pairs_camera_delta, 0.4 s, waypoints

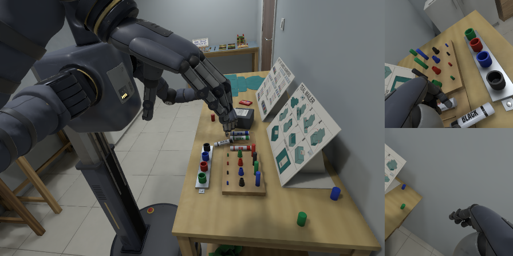R -13 -26 312, 13 85 52, 98 -5 -17, 96, tips 15 -12 123, 21 106 124, 4 106 125, -13 107 122, -28 104 102. L 169 19 1033, 12 84 53, -8 -53 85, 18, tips 15 -24 125, 16 -70 126, 6 -43 74, -10 -40 66, -21 -39 60. Base. Camera 657, -13 -85 -52

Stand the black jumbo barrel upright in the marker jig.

R: position x=+0 y=+0 z=+0 | L: position x=+8 y=+15 z=+12 rotation rx=-1.8 ry=-5.6 rz=+10.7 grip=-1 thumb thumb_x=+0 thumb_y=+0 thumb_z=+0 index index_x=+0 index_y=+0 index_z=+0 middle middle_x=+0 middle_y=+0 middle_z=+0 ring ring_x=+0 ring_y=+0 ring_z=-1 little little_x=+0 little_y=+0 little_z=+0 | base forward=+0 left=+0 turn_left=+0.0
